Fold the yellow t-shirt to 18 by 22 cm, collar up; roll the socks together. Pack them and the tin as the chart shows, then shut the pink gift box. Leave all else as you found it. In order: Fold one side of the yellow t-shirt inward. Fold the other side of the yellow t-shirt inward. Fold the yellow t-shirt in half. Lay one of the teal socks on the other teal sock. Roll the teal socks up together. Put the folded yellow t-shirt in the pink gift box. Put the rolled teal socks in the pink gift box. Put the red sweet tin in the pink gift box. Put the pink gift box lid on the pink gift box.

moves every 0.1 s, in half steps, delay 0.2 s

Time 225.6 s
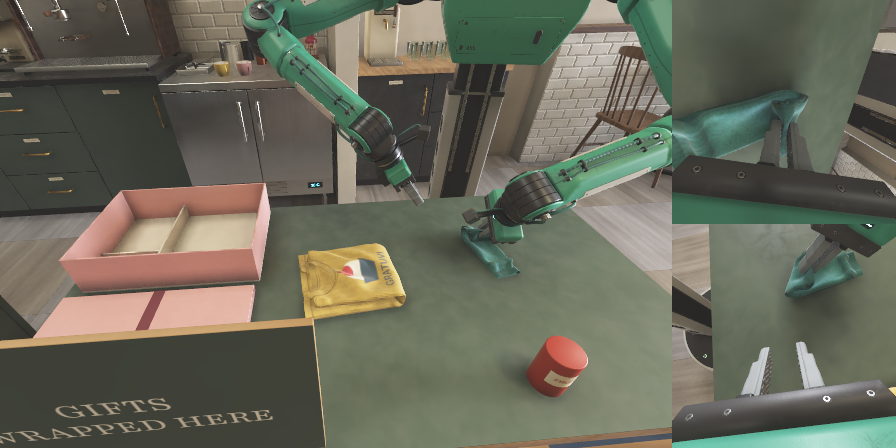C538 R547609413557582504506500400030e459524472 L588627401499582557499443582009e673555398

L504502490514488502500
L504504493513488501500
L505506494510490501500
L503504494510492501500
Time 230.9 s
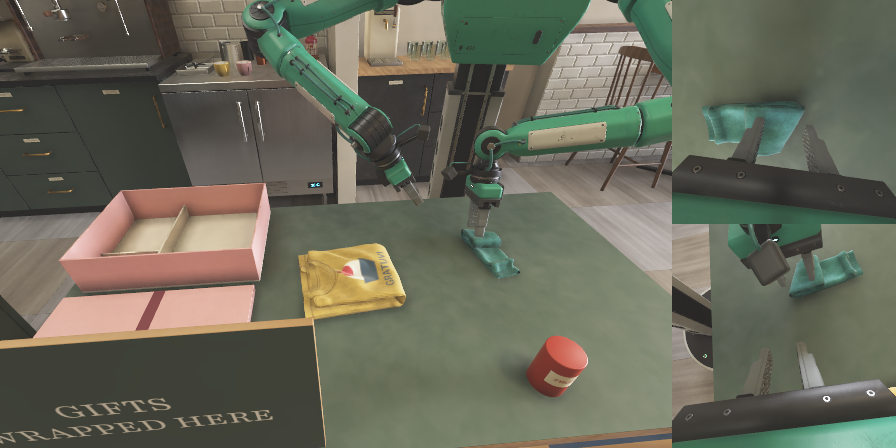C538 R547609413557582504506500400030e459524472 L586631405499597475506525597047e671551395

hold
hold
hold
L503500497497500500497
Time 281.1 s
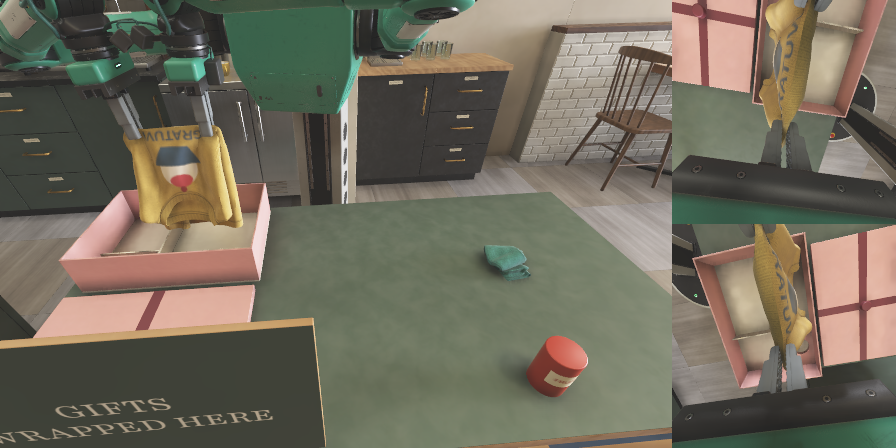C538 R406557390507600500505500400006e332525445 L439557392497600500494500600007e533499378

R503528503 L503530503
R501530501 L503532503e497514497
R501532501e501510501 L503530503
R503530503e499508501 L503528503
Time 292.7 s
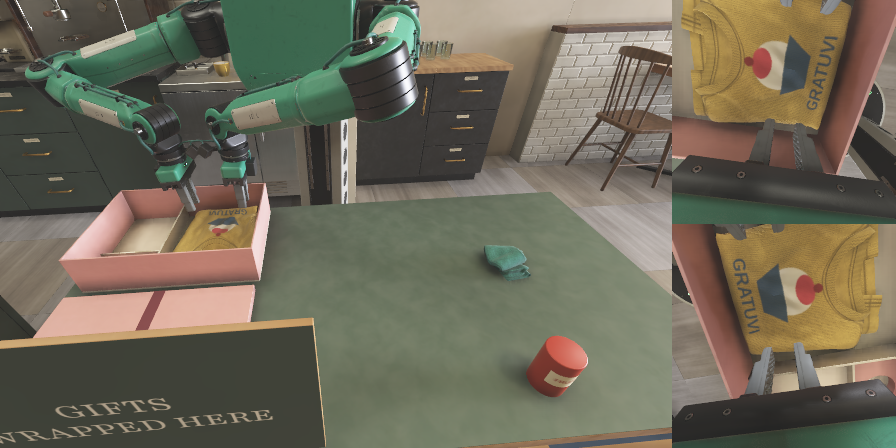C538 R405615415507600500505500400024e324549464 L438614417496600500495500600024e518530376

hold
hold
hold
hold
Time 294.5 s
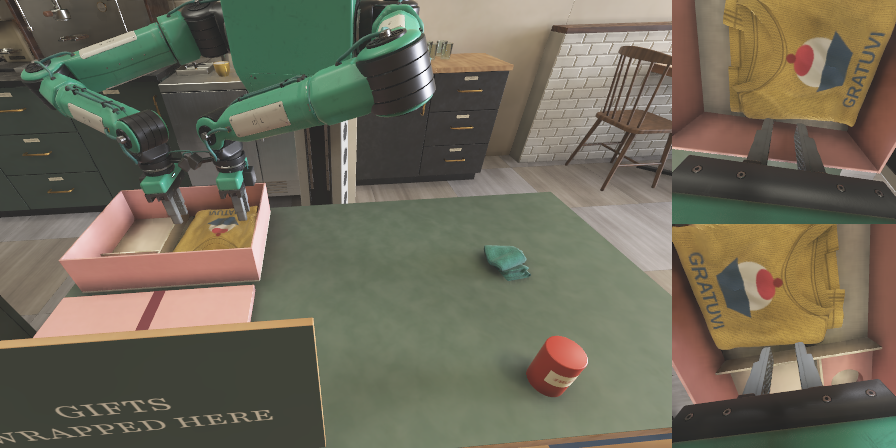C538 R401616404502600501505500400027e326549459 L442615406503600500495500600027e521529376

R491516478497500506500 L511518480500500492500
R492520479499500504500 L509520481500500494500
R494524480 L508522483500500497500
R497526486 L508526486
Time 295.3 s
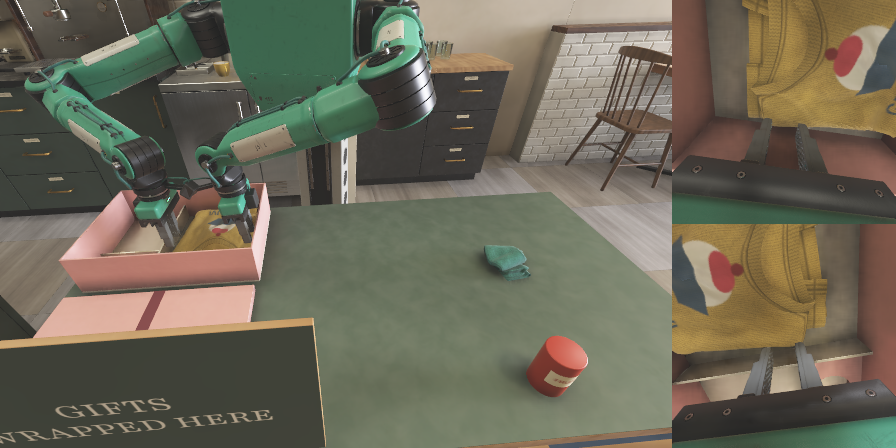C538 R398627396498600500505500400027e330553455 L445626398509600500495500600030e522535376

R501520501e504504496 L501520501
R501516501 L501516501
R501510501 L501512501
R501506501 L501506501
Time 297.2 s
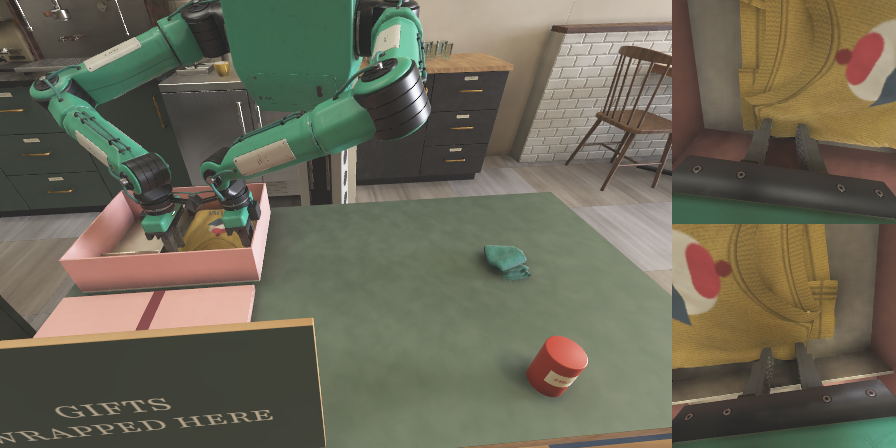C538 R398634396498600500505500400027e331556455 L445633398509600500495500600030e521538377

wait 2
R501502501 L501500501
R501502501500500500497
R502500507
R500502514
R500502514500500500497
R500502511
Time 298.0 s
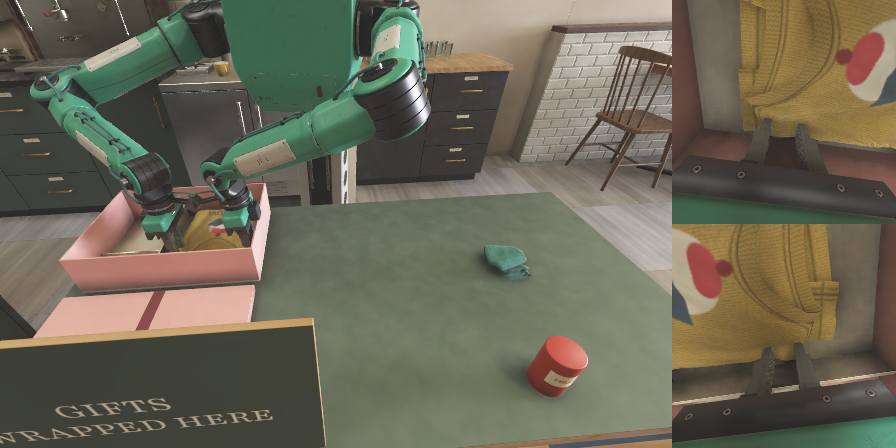C538 R398634397498600500505500400024e331556455 L445633398509600500495500600030e521539377

R502502507499500501497
R502502507
R502502504500500500497
hold
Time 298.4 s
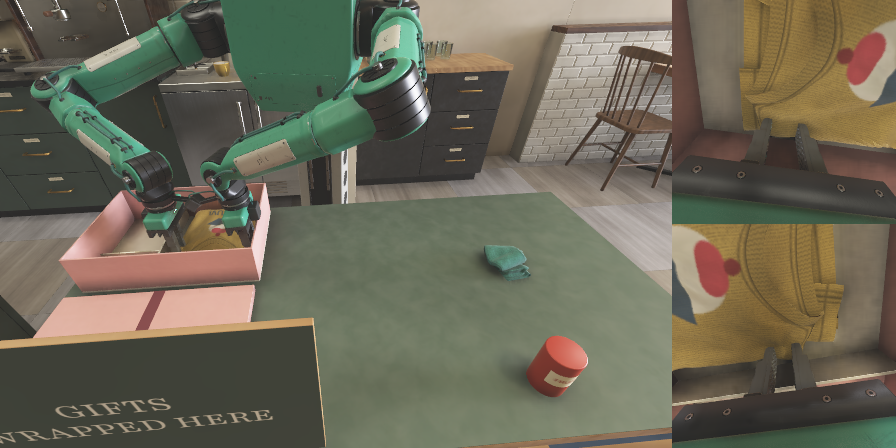C538 R398634398498600499505499400019e330556456 L445633398509600500495500600030e521539377

R503502503501500501497
hold
R503502503500500500497
hold
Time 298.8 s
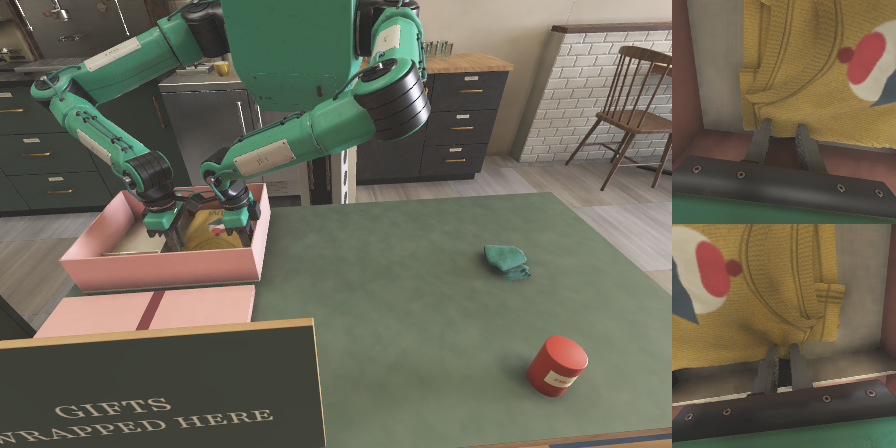C538 R398634399498600500505500400014e330556456 L445633398509600500495500600030e520539377

R503502503500500500497
hold
R503502503500498500497
hold
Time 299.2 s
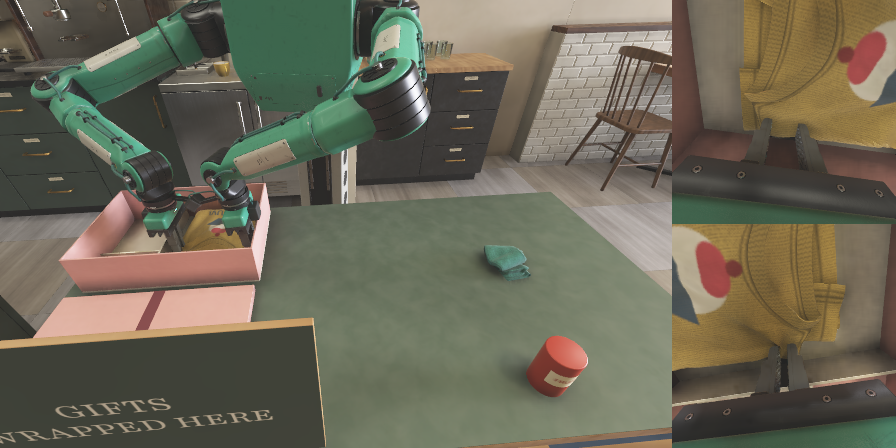C538 R398634399498600500505500400009e330556457 L445633398509600500495500600030e521539377

R501502501500500500504
R501502501500500500497
R503500503500500500497
hold
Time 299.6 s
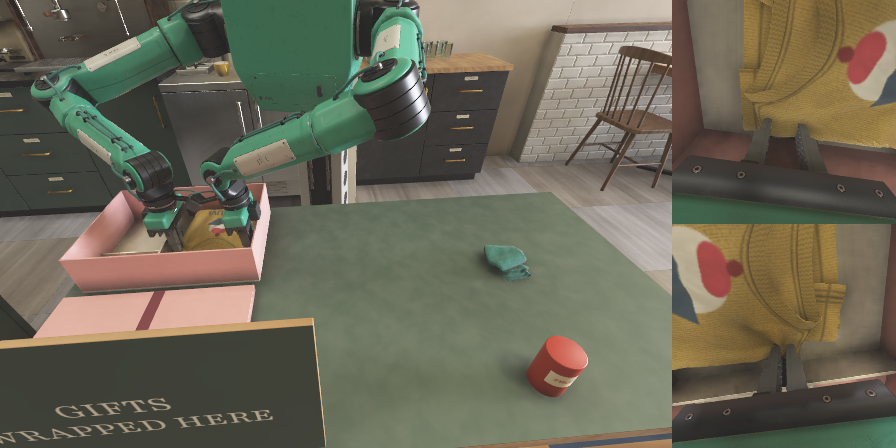C538 R398634399498600499505500400006e330556457 L445633398509600500495500600030e521539377

R501502501
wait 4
R503498503501500501500
R503494503
R504490501 L500500500
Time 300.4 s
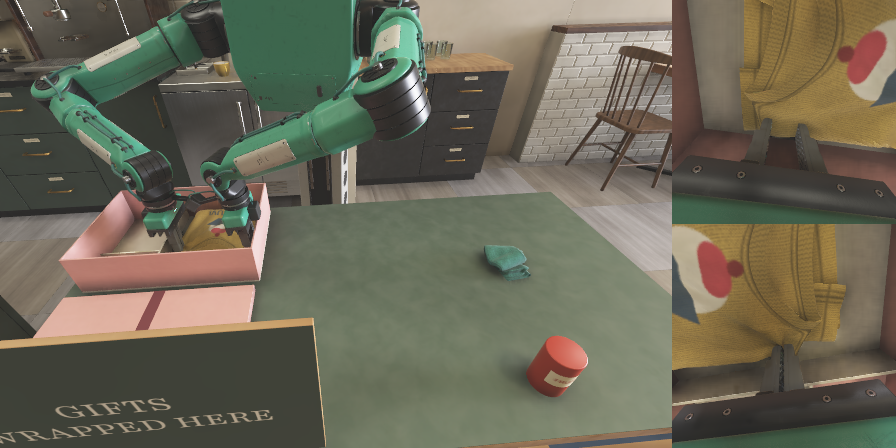C538 R398634399498600500505500400002e330556457 L445633398509600500495500600030e521539377

R504486501
R504486501 L499500501
R506486500501500499500
R508488500501500496500 L499500501
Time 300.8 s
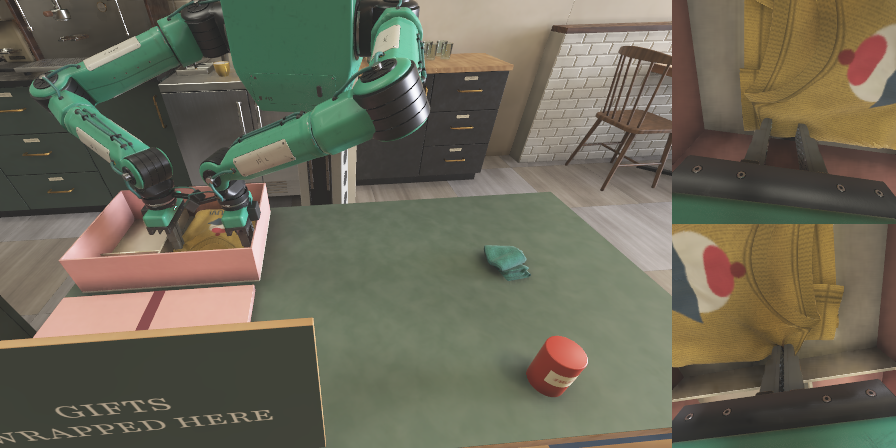C538 R398632399498600500505500400002e330555456 L444633398509600500495500600030e520539377

R511490500500500494500 L499500501
R514492500501500493500 L499500501
R516494501501500493500 L499500501
R516498501500500494500 L499502501
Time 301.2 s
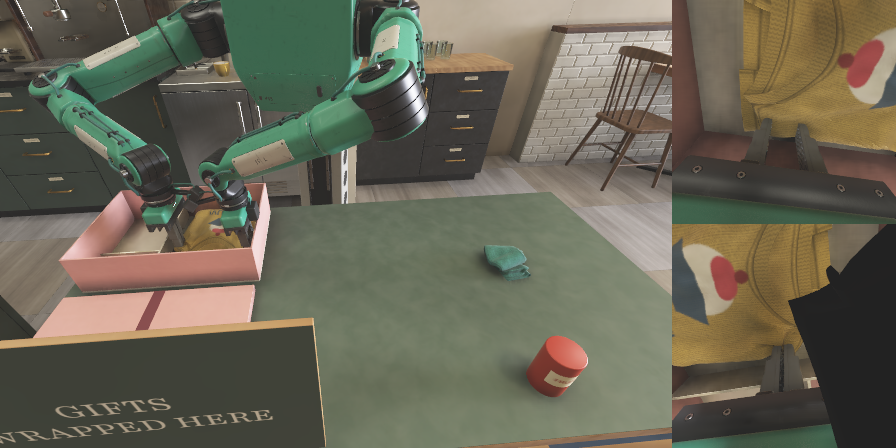C538 R400630399502600501505501400002e330555456 L444633398509600500495500600030e520539377

R514502500 L499502501
R513504501 L499500501
R511506503 L499500501
R510506501
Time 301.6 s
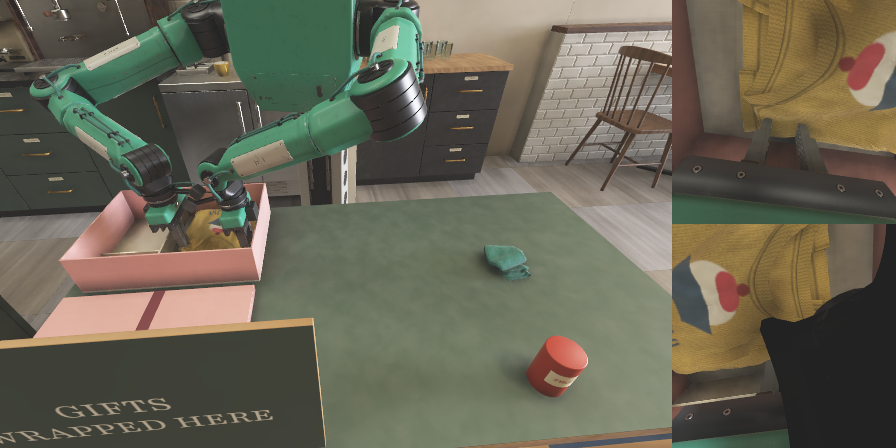C538 R403630398505600501505501400002e330556456 L443633398509600500495500600030e519539377

R507506501
hold
hold
hold
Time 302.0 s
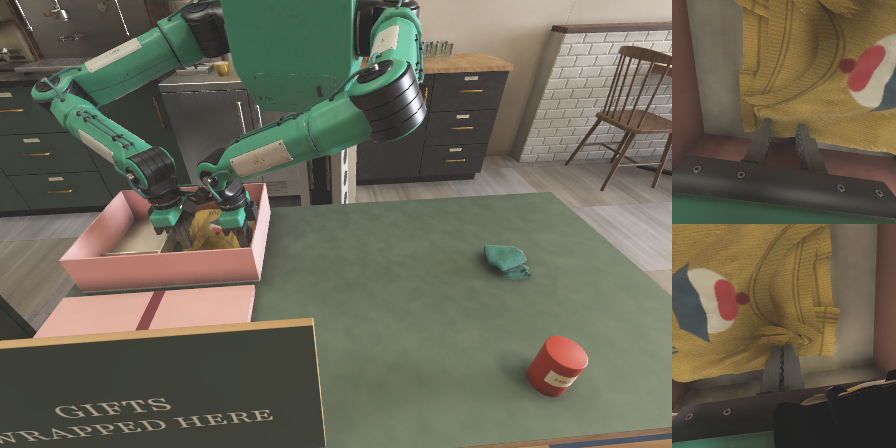C538 R404632399505600501505501400002e331557455 L443633398509600500495500600030e519539377

R503498497500500500507
R503500494500500500514
R503500494
R503498494500500500508
R503496491
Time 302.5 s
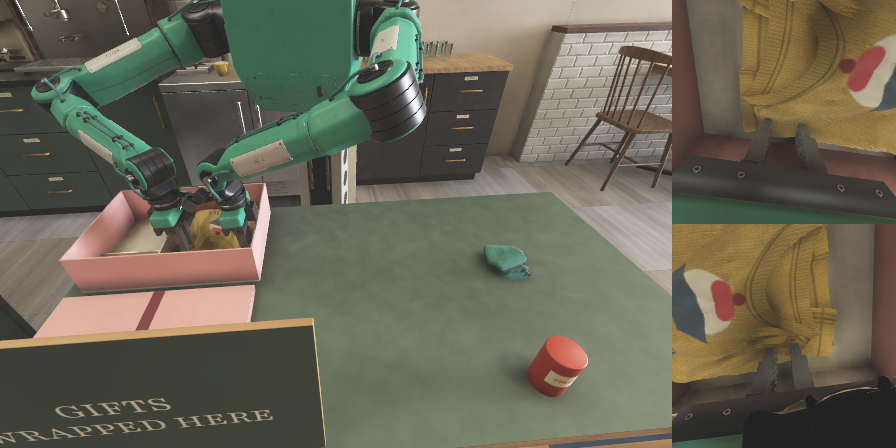C538 R404632398505600501505501400016e331557454 L443633398509600500495500600030e519539377

R503496491
R501494496
R500492500
R501486501 L500494503
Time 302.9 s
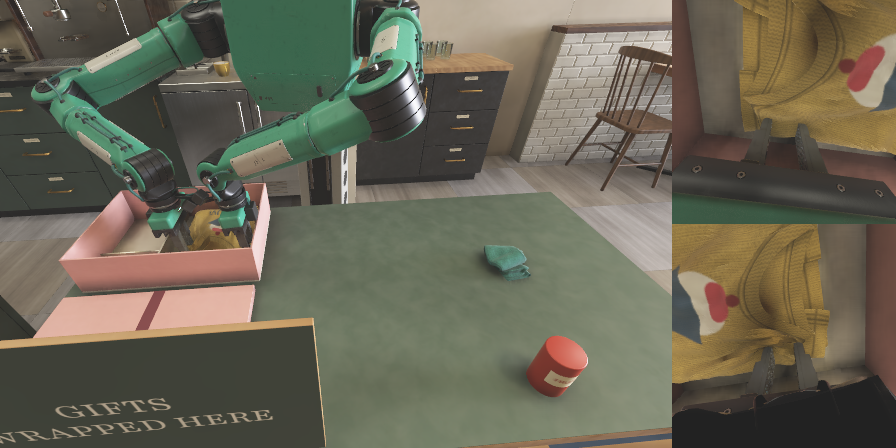C538 R404631396505600501505501400024e332557453 L443633398509600500495500600030e519539377

R501482501 L501488501
R501476501 L501478501
R503468503 L500470500
R503462503 L500462500
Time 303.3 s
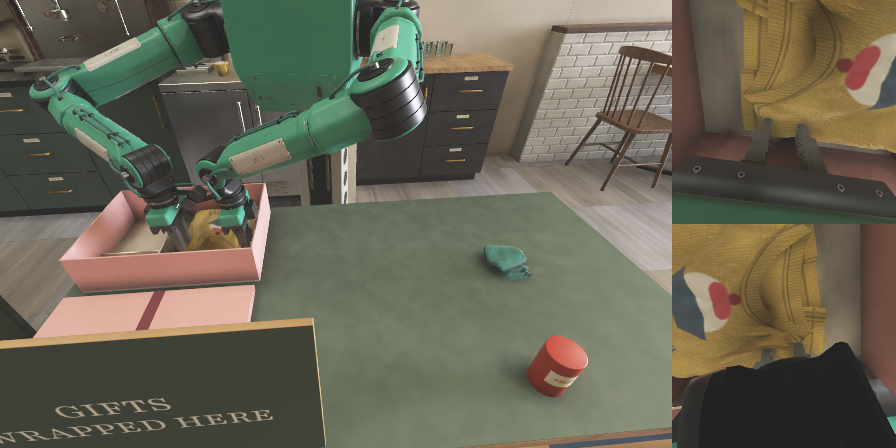C538 R404629396505600501505501400024e332556453 L443631398509600500495500600030e519538377

R501462501 L504458501
R501476501 L504472501
hold
hold
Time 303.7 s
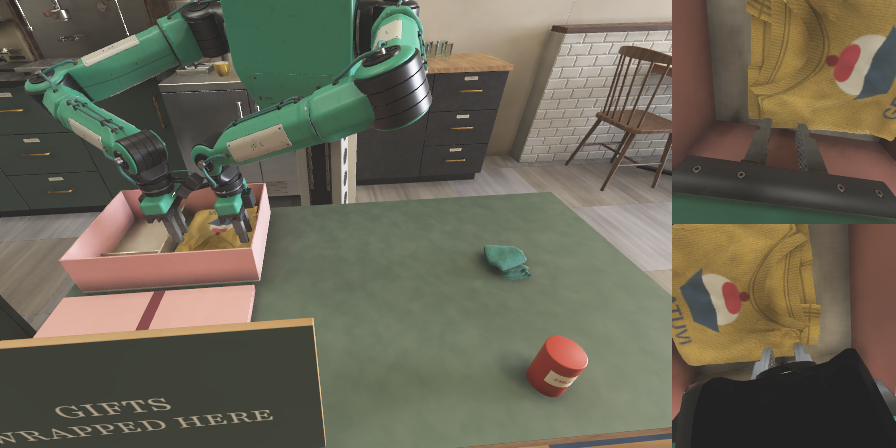C538 R404621396505600501505501400024e331553453 L443623398509600500495500600030e521534376

R501486501 L501490501
R501472501499500501503 L501478501500500503503
R500462503 L501470501e504482498
R500458503500500503500 L500468503e501478499
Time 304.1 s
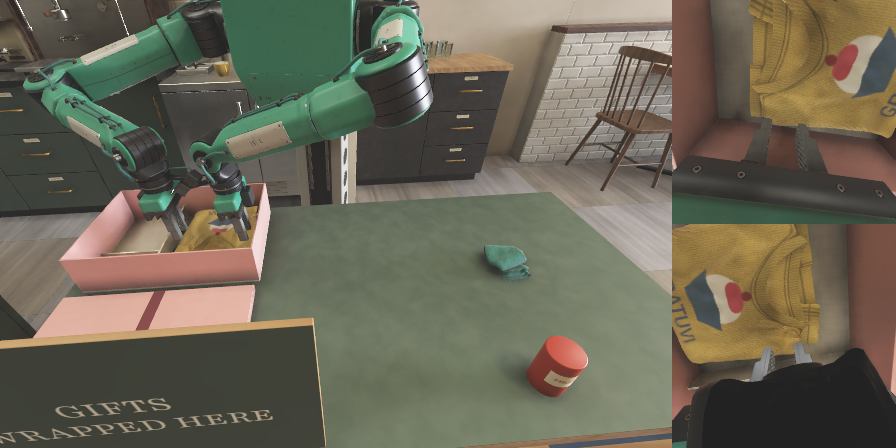C538 R404618396505600501505500400027e330552453 L443621398508600500495500600033e522532376

R499456504500500506500 L499464501500500503500e507480498
R496452504499500504503e503488494 L500460500500500503505e511480497
R495452506499500504500e494474497 L501456501500500503500e513478498
R492452509e497478497 L501456501499500504504e513478498
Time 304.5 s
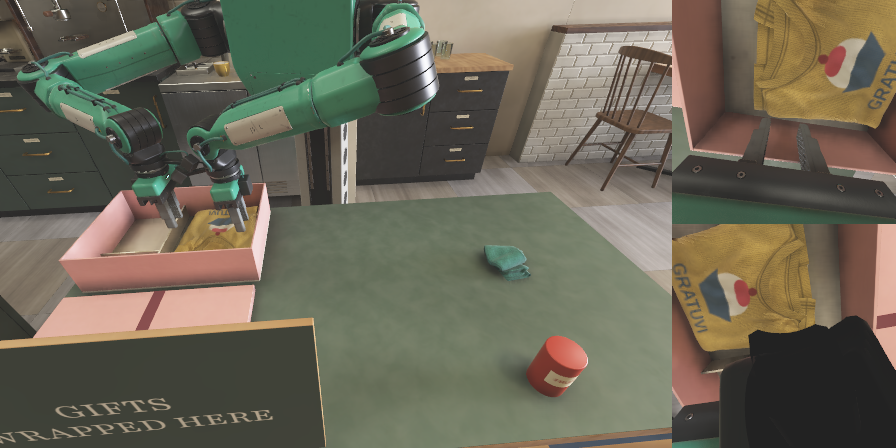C538 R403608396502600500505500400030e329548453 L442613398506600500495500600038e523527375

R485450510500508503500e489474509 L503456500499502504500e514478497
R474452516501514501505 L506458503500502503504e518478498
R458452521500516500500 L517458502500504503500e523478499
R447456524500516500503 L530458501500506503505e537476499
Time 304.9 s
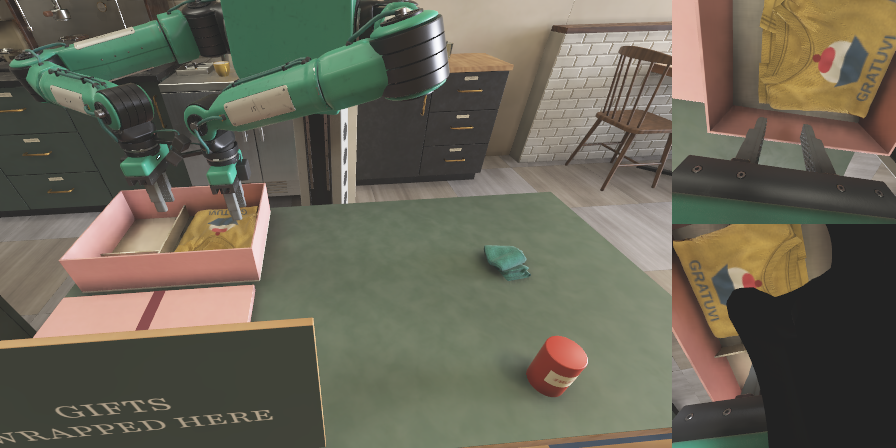C538 R400599398500600500501500400035e327543454 L442605398504600500496500600046e525523375

R437458529500518500500 L545458502500506503500
R432462532500518500500 L557462501500506503505
R433472536501518501500 L561470500500508503500
R436482536501520501506 L561478500500508503504
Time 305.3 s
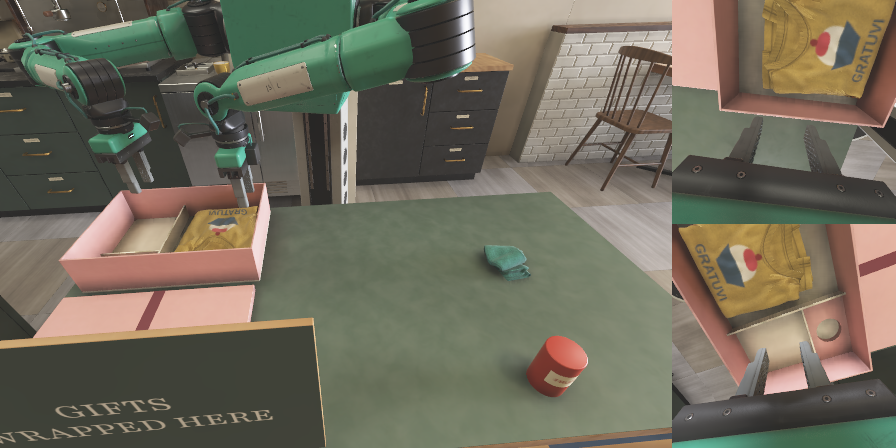C538 R385589405501600499486500401038e319536471 L451595398501600500500500600056e537516375

R440488534500522500500 L558484500501510501500
R443490537500524500503 L558490500500514500504
R445492541501526501500 L557494498500514500500e555490511
R445494544501526501503 L557494498500514500504
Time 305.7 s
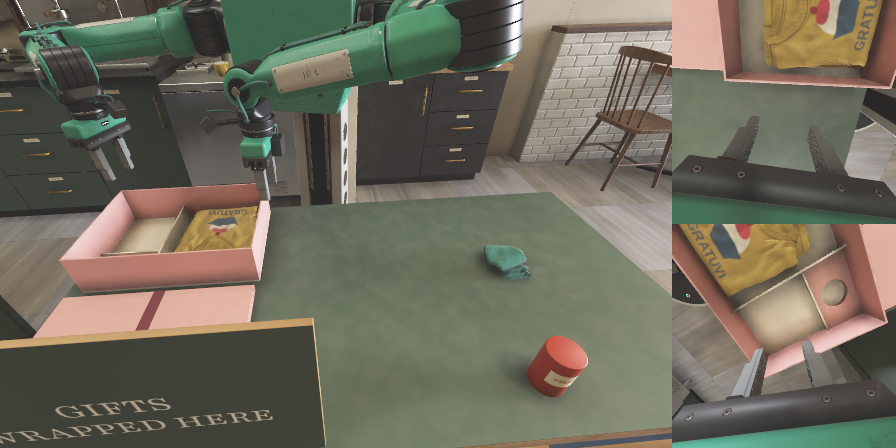C538 R373586412501600499472500404047e316534483 L463591398500600500507500600064e549515376

R446494545500524500500 L557492498500514500500
R449494545500522500503 L557494498501514499503
R453494547500522500500 L557496498501514499500
R455496548501522501500 L555498497500512500503
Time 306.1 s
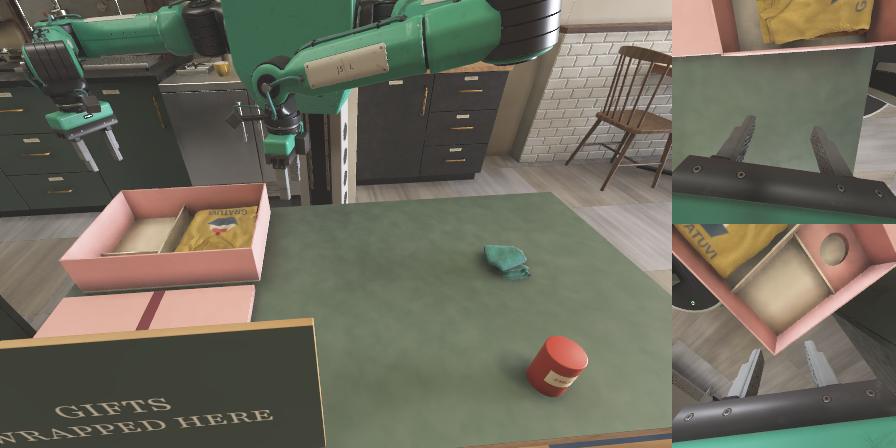C538 R359585423501600500452500412053e314530504 L476590397500600500520500598071e565513380

R456496546501522501500 L552498497500512500500
R457496545500520500504 L549496497500512500503
R463496542500518500500 L547496497499510499500e542494520
R467496541499516501500 L544498497499510499500
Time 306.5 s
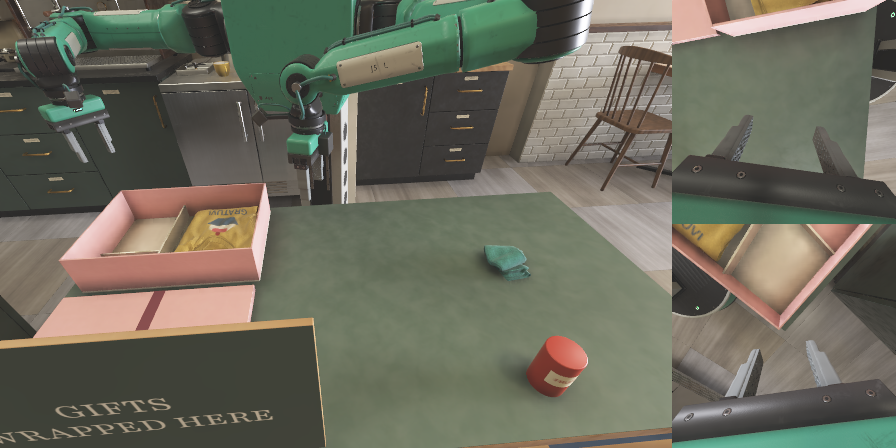C538 R350585432500600500440500420057e314527516 L486590396500600500528500596077e575514383

R471498536499514501500 L538498498500508500500
R474498533501512501503e508498535 L534500499500506500503
R480498527501510501500 L530498498500506500500
R484498520500508500500 L524498498500506500500
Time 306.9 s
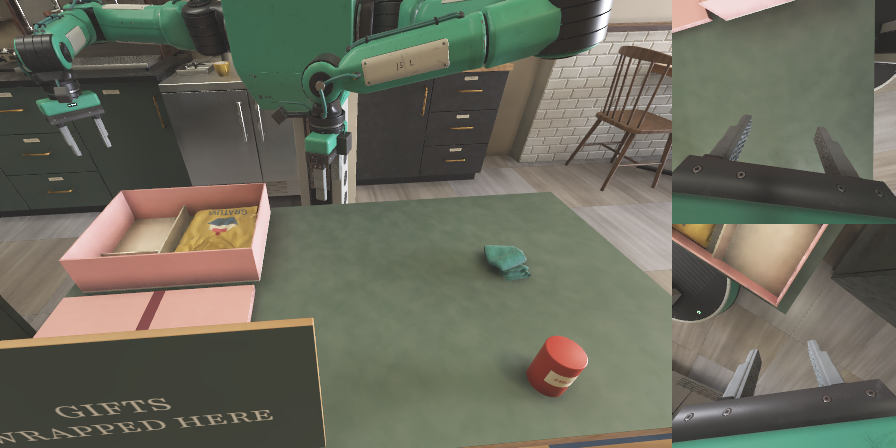C538 R342584440500600499431500428060e317523529 L495589395500600500534500594080e584513388

R490498513 L514498500
R497498506500502500500
R501498501 L501500501
hold
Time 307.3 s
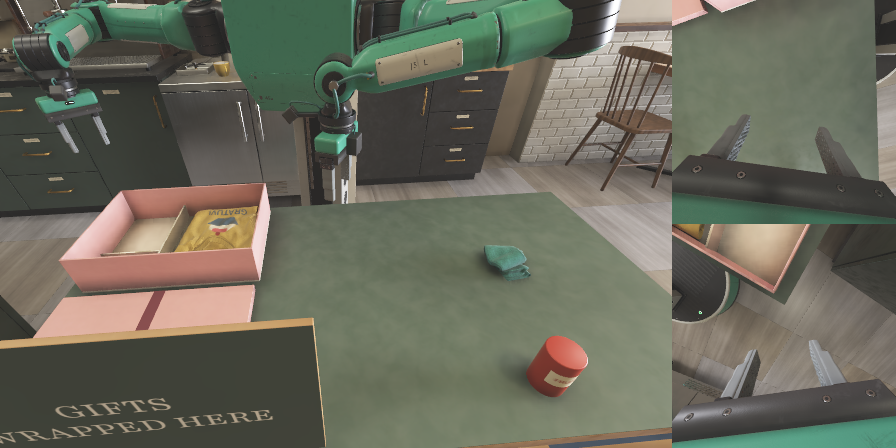C538 R339584444500600500427500431060e319522535 L499589395500600500538500593080e589514391

R506498500 L500500503
R511498494500496500500 L492498503500498500500
R518498487500492500497 L483498503500496500496
R525498480500490500500 L475500504500494500500
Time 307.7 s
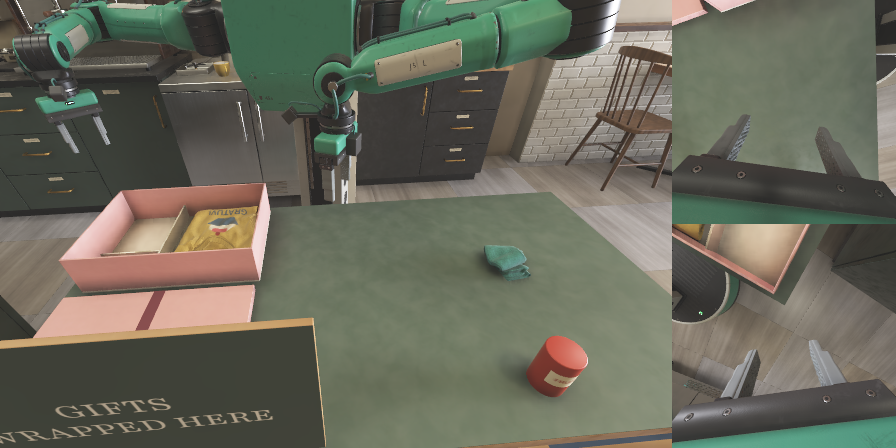C538 R339584443500600500427500431060e319522534 L499590395500600500537500593080e589514391

R529498475500488500497 L468500502500492500497
R535500472500484500500 L463500504500490500500e456492477
R537502469500482500500 L459500505500490500496
R542502468499482501500 L456500505500490500500
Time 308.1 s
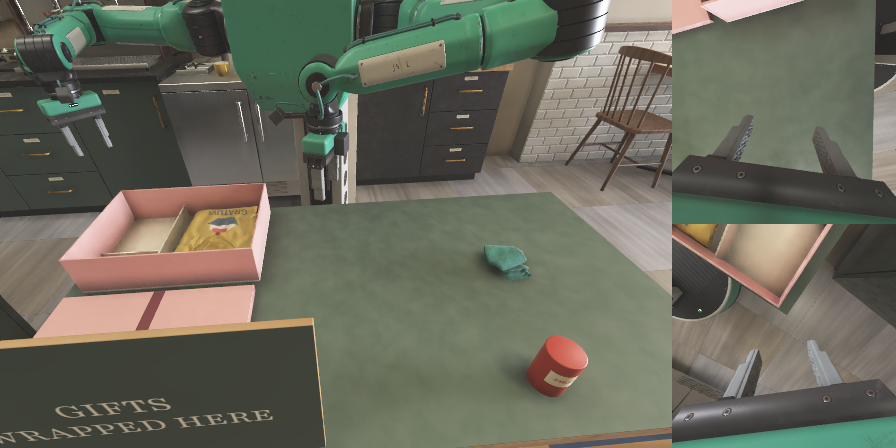C538 R346585437500600500435500424056e316524525 L491590395500600500531500595073e580513386

R546502463499480501497 L452502504500488500496
R550504462500478500500 L451504506499486501500
R551506460500476500497 L448504506499486501496
R551506460500476500500 L445504506500486500500
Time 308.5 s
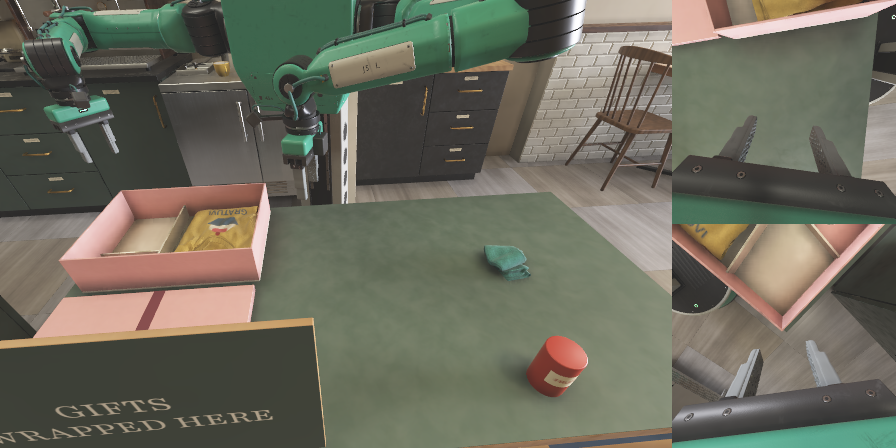C538 R354586430500600500446500416053e314527516 L481590396501600500524500597065e571513382

R554508460500476500497 L445504506500486500496e440502482
R557510460500474500500 L445506506500484500500e440502485
R558512462500472500497e508514422 L444508507500484500496e437506488
R558512462499474499500 L442510506500486500500e433510489
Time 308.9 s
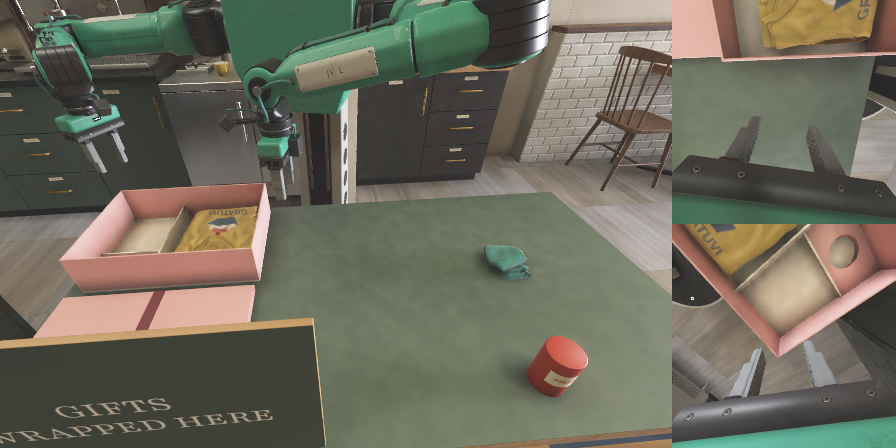C538 R367588420500600501465500406047e314532495 L467592397501600500511500599057e554514377

R560514463499476499497 L442512506499488499496e432512491
R564522464499478499500 L439520506500488497500e423516494
R568526463500480497497 L437528506500490494496
R568532463498480496500 L445536506498492493500
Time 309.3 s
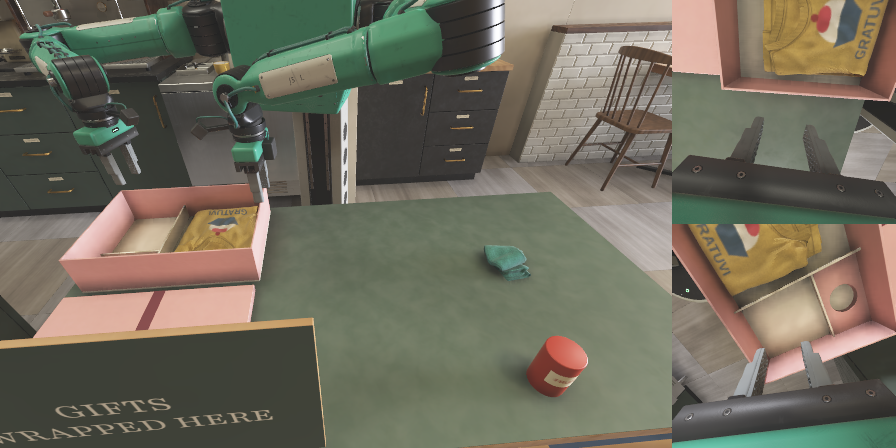C538 R378592412500600500481500402041e316534483 L455595398502600500502500600049e543515375

R564540467498480496497 L456542505498494493496
R556544476498482496500 L476544505500494494500
R545546482498482496500 L490544505500496497496
R528548488500488497500 L499548504
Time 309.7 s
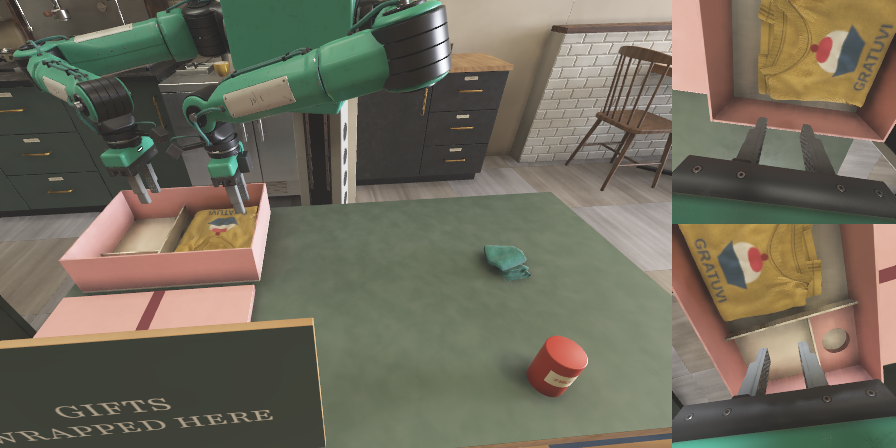C538 R392600403503600500497500400035e321540467 L444603399508600500496500600041e526521375

R515550495499494499500 L503554506500500500496e490532502
R507554498499496499500e508520494 L503554506e490530502
R504556498 L500550506e493528502
R504554501 L502546504
